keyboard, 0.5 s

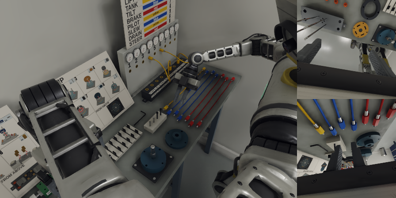R 116 652 707, -39 77 -51, 80 0 -61, 22. L -167 418 233, 0 100 0, 57 0 82, 110. Base. Camera 735, -3 67 74, 100 4 0

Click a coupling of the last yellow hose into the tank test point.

R> a46 f20 w35
